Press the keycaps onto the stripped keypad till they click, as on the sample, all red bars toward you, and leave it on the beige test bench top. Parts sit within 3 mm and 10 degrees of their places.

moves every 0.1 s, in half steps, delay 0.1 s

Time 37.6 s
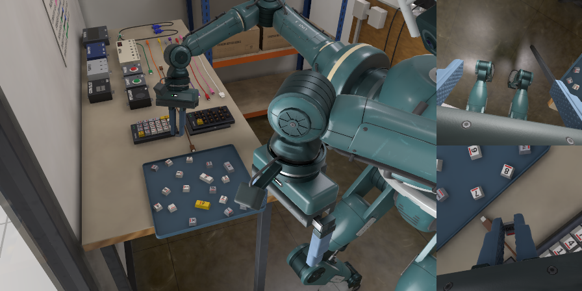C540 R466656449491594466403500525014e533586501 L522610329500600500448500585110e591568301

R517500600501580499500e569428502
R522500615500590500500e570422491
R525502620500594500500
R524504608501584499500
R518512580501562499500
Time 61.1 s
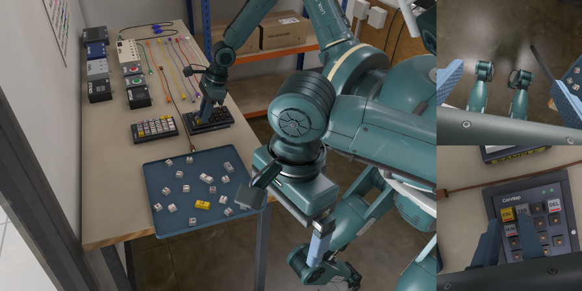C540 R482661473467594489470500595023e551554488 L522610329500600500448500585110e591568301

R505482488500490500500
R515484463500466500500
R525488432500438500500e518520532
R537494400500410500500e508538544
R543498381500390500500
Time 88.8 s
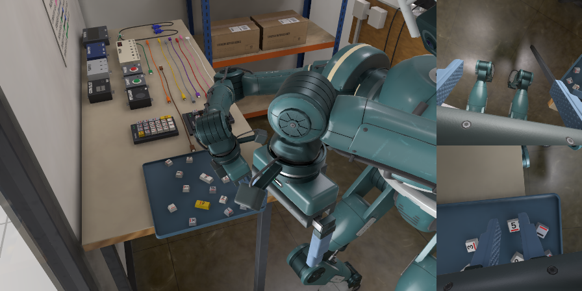C540 R512662400531594514541500409024e505627465 L522610329500600500448500585110e591568301

R501506499
R502514496e500500500
R502520496e500496503
R501518499e500492503
R500512500e500494503
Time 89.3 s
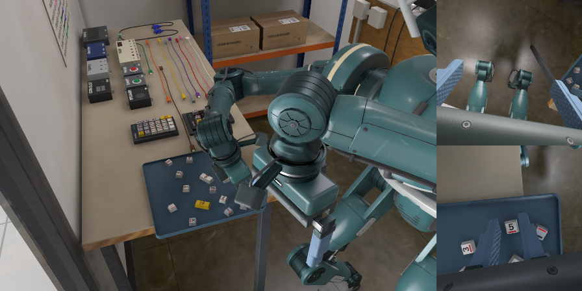C540 R512664399531594514541500409024e505626465 L522610329500600500448500585110e591568301

R500504500500498500500e499496499
hold
hold
R500500500500500500494
hold
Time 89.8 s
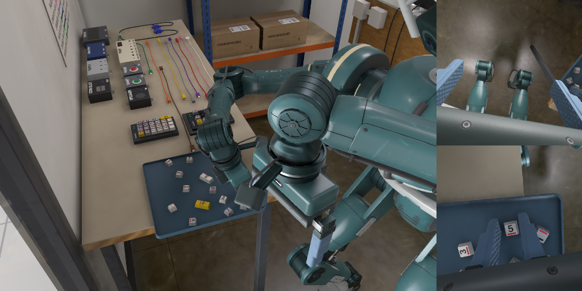C540 R512666399531594514542500409024e504626465 L522610329500600500448500585110e591568301

hold
R500500500500500500494
hold
R500500500500500500495
hold
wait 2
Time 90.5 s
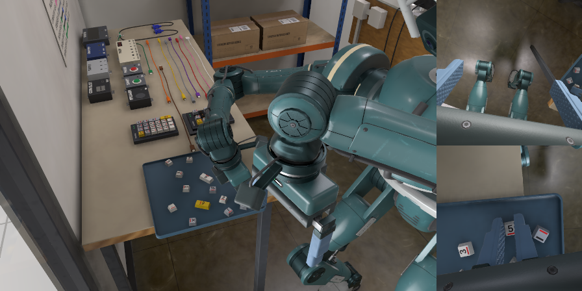C540 R512666399531594514542500409013e504626465 L522610329500600500448500585110e591568301

R500492500
R500478500e497484500
R499464511500514500500e502474520
R494458529500538500500
R489464553499566499500
R483480574499590499500
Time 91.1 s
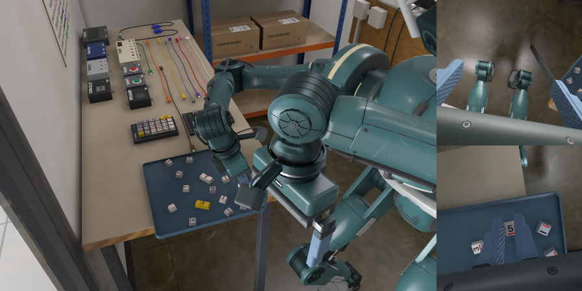C540 R512659402532594510529500404013e505621470 L522610329500600500448500585110e591568301

R480492585501606499500
R478498589501610499500
R475500589500610500500
R473500589500610500500
R472498592500610500500
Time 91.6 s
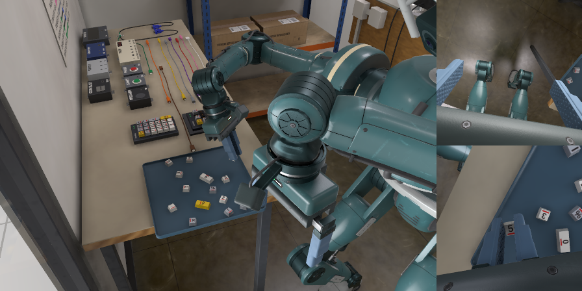C540 R506657424527594479439500420013e527613501 L522610329500600500448500585110e591568301

R471500593501610499500e620452562
R469500595501610499500e612462544
R469500597500610500500e605468530
R471500599500608500500
R472500600500608500500
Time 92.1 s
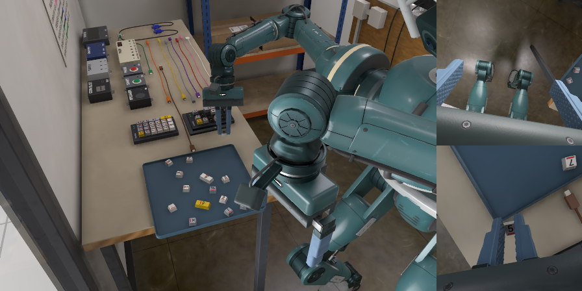C540 R498656449496594466401500512013e558601517 L522610329500600500448500585110e591568301

R477500579501586499500
R488500543501548499500
R493500519500522500500
R496500514500516500500
R496500514500516500500
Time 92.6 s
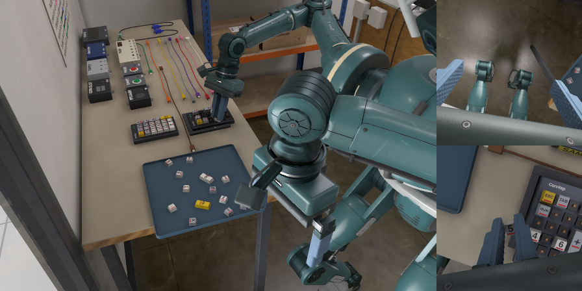C540 R494656466477594475427500568013e571595518 L522610329500600500448500585110e591568301

R496500514500514500500
R496500514500514500500
R498502515500516500500e505466490
R498502515500516500500e500416473
R495500512500516500500e490390458
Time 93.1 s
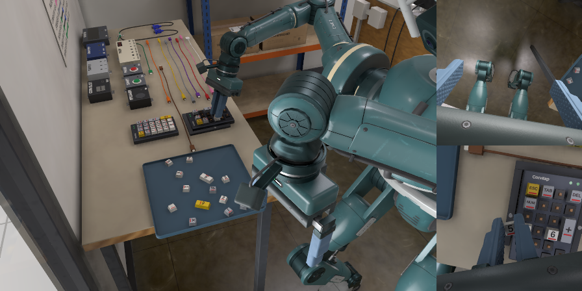C540 R493657471473594478438500578013e573591517 L522610329500600500448500585110e591568301

R492498512500514500500e487410458
R494500514500514500500e489438467
R496500514500516500500e492452470
R496498514500516500500e490454468
R496504520500520500500e481444458
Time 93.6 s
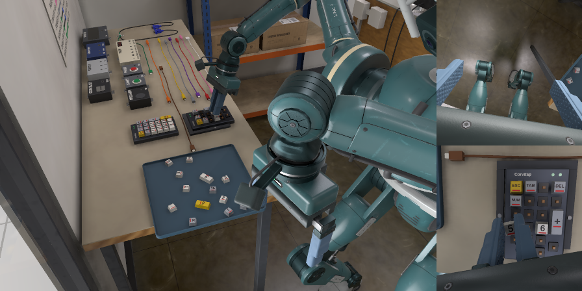C540 R492656475470594483450500587013e570570507 L522610329500600500448500585110e591568301

R493512531500532500500e465430437
R493514531500532500500e461440438
R495508515501518501500
hold
R500498500500500500500
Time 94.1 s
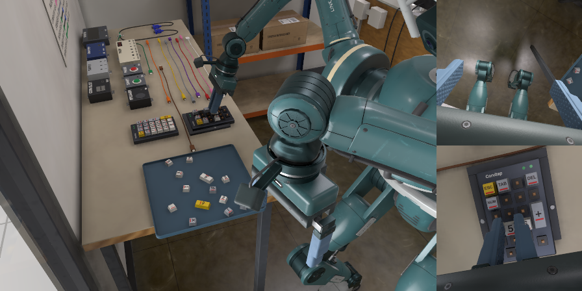C540 R490659481467594490470500595013e563556494 L522610329500600500448500585110e591568301

hold
R500500500
R501504501
R501510501
R500514500500498500500
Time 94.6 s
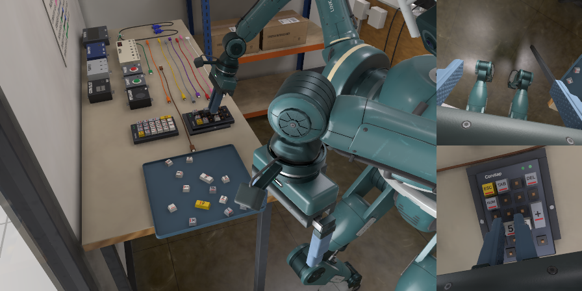C540 R490659481467594490470500595013e563556495 L522610329500600500448500585110e591568301

R500514500
R500508500
hold
R500500500
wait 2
R500500500500500500510
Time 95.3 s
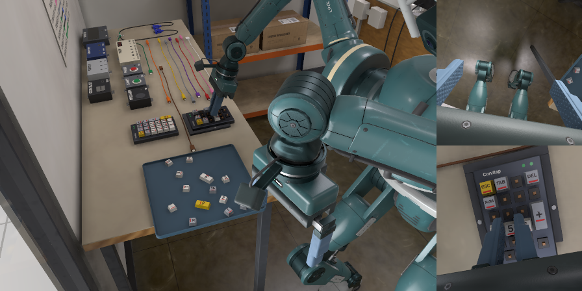C540 R490661481467594490469500595013e562557495 L522610329500600500448500585110e591568301

hold
hold
hold
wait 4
R500494500
R500484500
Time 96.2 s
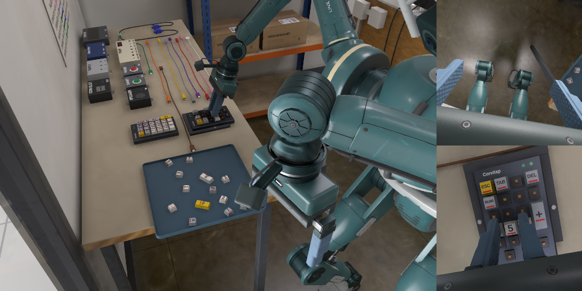C540 R490661481467594490469500595023e562557495 L522610329500600500448500585110e591568301

R499480487500492500500
R499488463500472500500
R497496430500446500500
R496500399500422500500
R497500379500408500500
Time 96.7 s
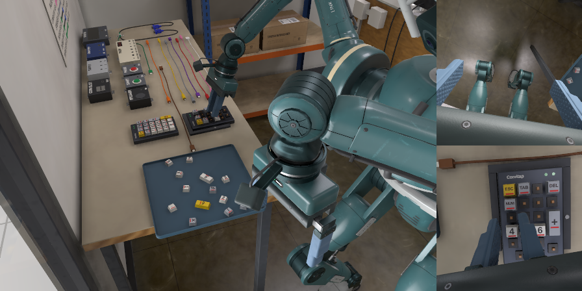C540 R490658473470594483450500587023e563559498 L522610329500600500448500585110e591568301

R497498374500400500500
R498498381500404500500
R497500392500414500500
R498500402500424500500
R498500426499442501500
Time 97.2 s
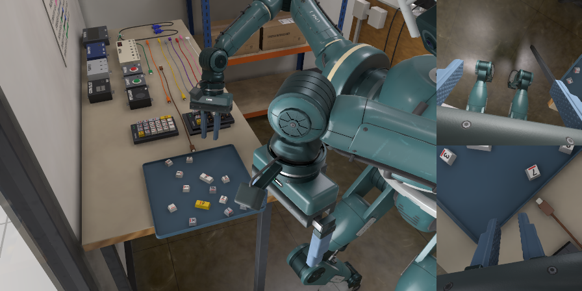C540 R489658441494594467402500518023e545579505 L522610329500600500448500585110e591568301

R500500452499462501500
R501498465500470500500e462562494
R499498469500474500500e465550488
R497500470497476500500e470506479
R499498466497474500500e472466469
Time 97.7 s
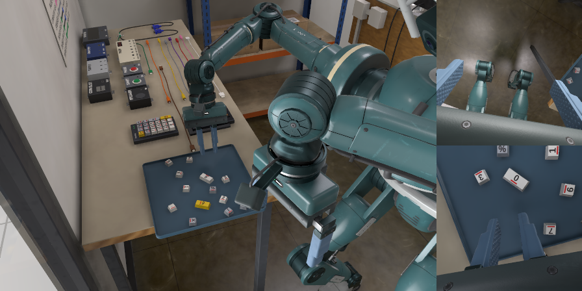C540 R489658427507594467402500479023e532597503 L522610329500600500447500585110e591569301

R499498463500474500500
R497500455500464500500
R498498432499444501500
R498500411499426501500
R497500395500414500500
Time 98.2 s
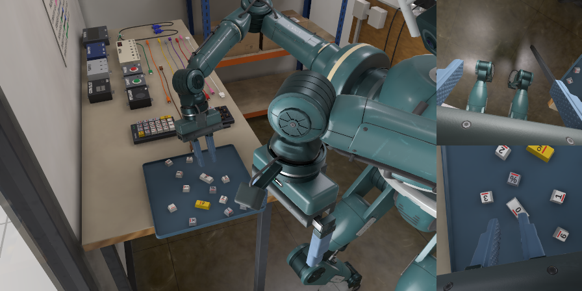C540 R488658415518594471415500447023e521584488 L522610329500600500448500585110e591568301

R497504392500408500500
R499516409497424500500
R499530439497448500500
R499524472500474500500
R499508493500492500500
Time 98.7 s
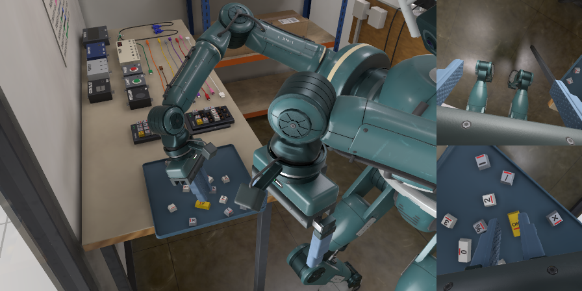C540 R487661391533594490469500405023e507582456 L522610329500600500448500585110e591568301

R500500500
hold
hold
R498508504
R498516507
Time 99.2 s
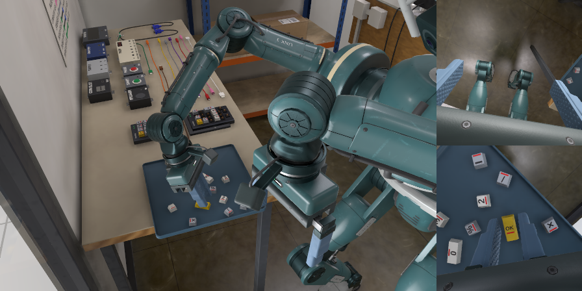C540 R487662390533594491473500404023e506583454 L522610329500600500448500585110e591568301

R498520507
R499518501
R500510500
hold
hold
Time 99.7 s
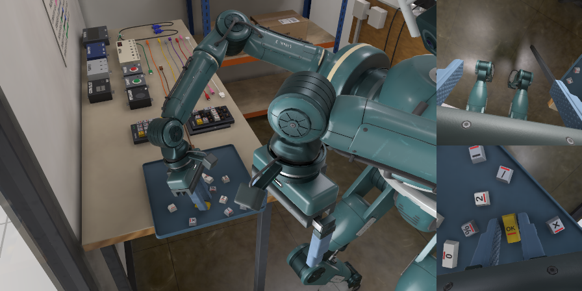C540 R487666391533594491473500404023e505584454 L522610329500600500448500585110e591568301

R500500500500500500494
hold
hold
R500500500500500500494
hold
R500500500500500500495
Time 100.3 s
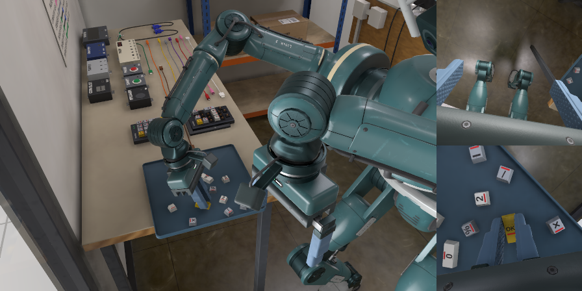C540 R487666391533594491473500404014e505584454 L522610329500600500448500585110e591568301

hold
R500500500500500500495
hold
Re503490492
Re507478483
Re508470476
Re511468474
R500494500
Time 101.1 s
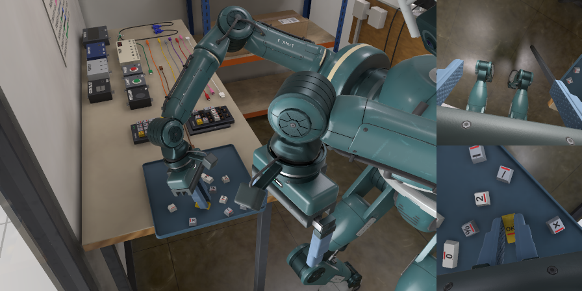C540 R487666391533594491473500404014e507580451 L522610329500600500448500585110e591568301

R500480500
R501466510500508500500e507494532
R502456533500524500500e510502571
R504462564500546500500e524502608
R505476592500568500500e544500630
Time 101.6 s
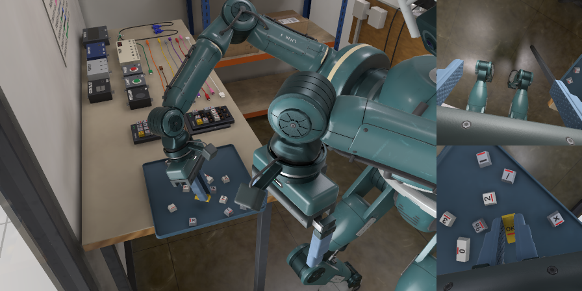C540 R487660394532594488465500406014e509577456 L522610329500600500448500585110e591568301

R507488604500578500500
R507496601501576499500
R506500594501570499500
R506502578501558499500
R505500565501548499500
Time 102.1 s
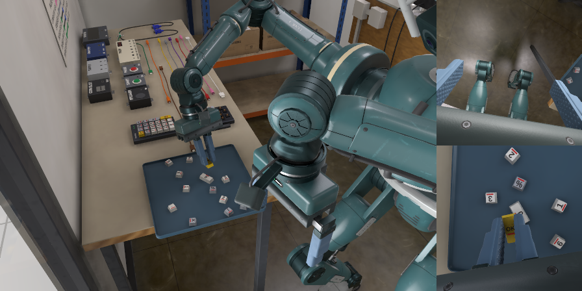C540 R489656419518594470415499448014e525581491 L522610329500600500448500585110e591568301

R502500560503542500500
R501502558503540500500
R502502565503548500500
R504500580501558499500
R504498591501564499500
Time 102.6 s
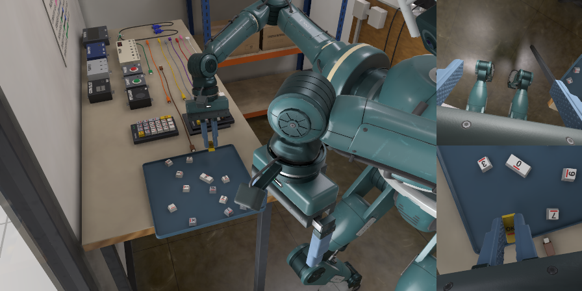C540 R490656437502594466400500494014e545580505 L522610329500600500448500585110e591568301

R504500606501574499500
R505502616500582500500
R506500621500586500500
R508500622501586499500
R509502624501586499500
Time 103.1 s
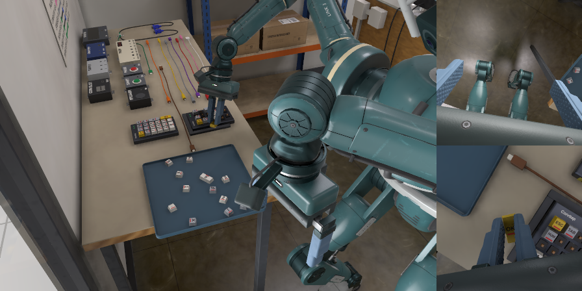C540 R492656464481594471417500556013e563567504 L522610329500600500448500585110e591568301

R509502621501582499500
R506508594501564499500
R504514561501542499500
R503510530501520501500
R501504510501506501500
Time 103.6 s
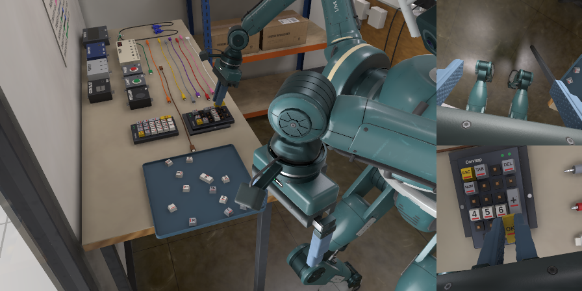C540 R494658491468594489469500595013e570558498 L522610329500600500448500585110e591568301

hold
hold
hold
hold
R501510499
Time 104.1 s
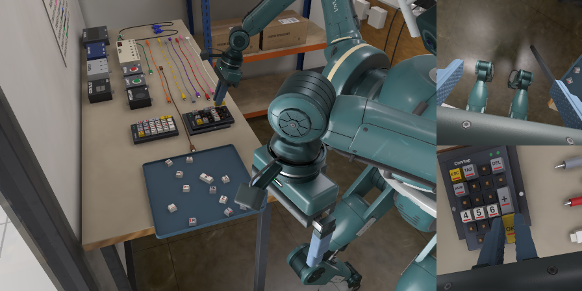C540 R494658492467594490470500595013e570558498 L522610329500600500448500585110e591568301

R501520499
R501526499
R500524500
R500524500
R500532500
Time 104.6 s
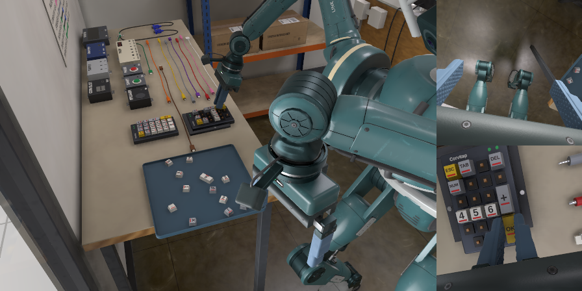C540 R494662492466594490470499595013e568559498 L522609329500600500448500585110e591568301

R500534500
R500532500499500496500
R500516500
R500504500
R500500500
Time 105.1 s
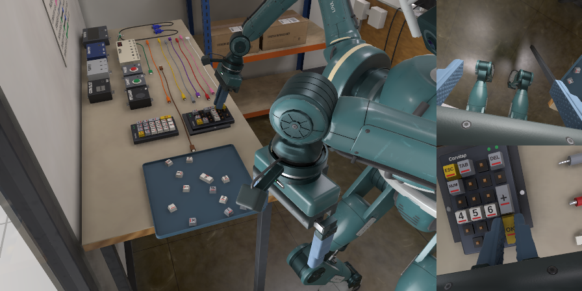C540 R494662492467594490470499595014e567559499 L522610329500600500447500585110e591568300

hold
hold
hold
R500500500500500500510
hold
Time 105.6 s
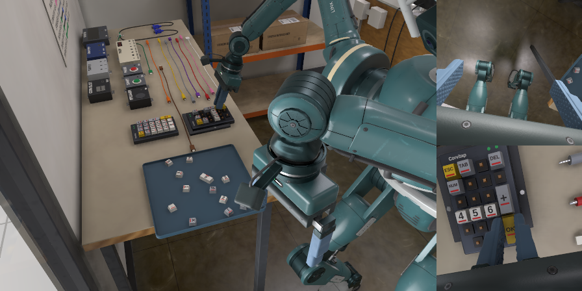C540 R494662492467594490470500595014e567559498 L522610329500600500448500585110e591568301

R500498500
hold
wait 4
R500498500
R500488500
R499480496500498500500
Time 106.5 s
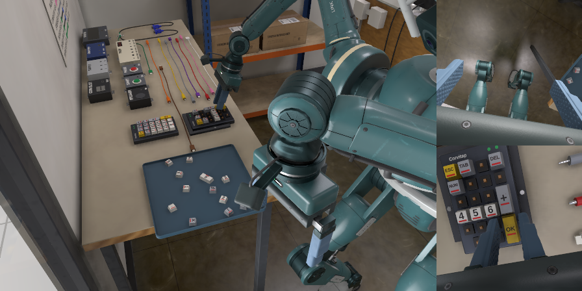C540 R494662492467594490470500595024e568559498 L522610329500600500448500585110e591568301

R497482473500480500500
R495488443500456500500
R494494409500430500500
R491496382500410500500e467544529
R491498371500402500500
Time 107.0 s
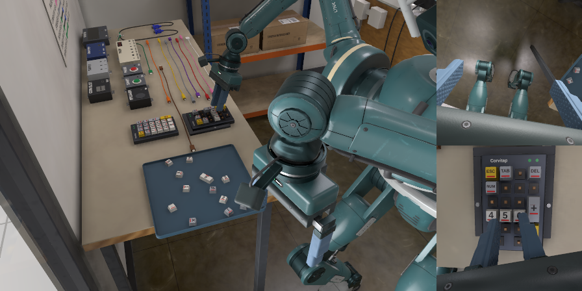C540 R493658477474594478436500576024e567565503 L522610329500600500448500585110e591568301

R493500372500400500500
R493500375500400500500
R492500383500406500500
R496500418497436500500
R498500453497464500500
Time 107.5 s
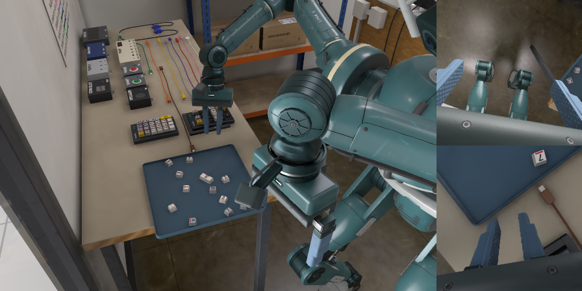C540 R491658446499594467400500504024e548580507 L522610329500600500448500585110e591568301

R499498472500476500500
R497500473500480500500
R497500473500480500500
R499500474500480500500
R499500474500478500500
